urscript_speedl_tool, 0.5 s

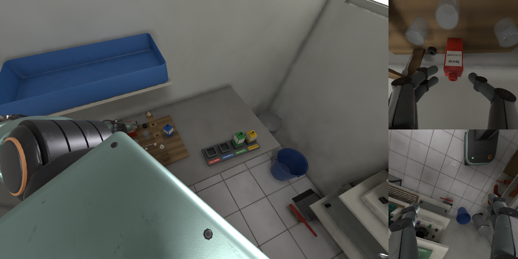R 517 507 -83, 0 100 0, -77 0 64, 126, tips 0 -75 146, 12 74 147, -12 74 147. L -375 743 537, -20 75 64, -95 1 -31, 57, tips 0 38 145, 12 -37 147, -12 -37 146. Base. Head 40 55. Camera 875, 0 82 57, 100 0 0

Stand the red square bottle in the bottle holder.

speedl(in_tool([0.000, 0.000, 0.000, 0.00, 0.00, 0.00]), a=5) # right
rq_move(0) # right
set_thumb([0.000, 0.000, 0.000]) # right
set_index([0.000, 0.000, 0.000]) # right
set_middle([0.000, 0.000, 0.000]) # right
speedl(in_tool([-0.002, 0.003, 0.075, -0.01, -0.02, -0.01]), a=5) # left
rq_move(140) # left
set_thumb([0.000, 0.000, 0.000]) # left
set_index([0.000, 0.000, 0.000]) # left
set_middle([0.000, 0.000, 0.000]) # left
set_base([0.000, 0.000, 0.000])
set_head([0.00, 0.00])
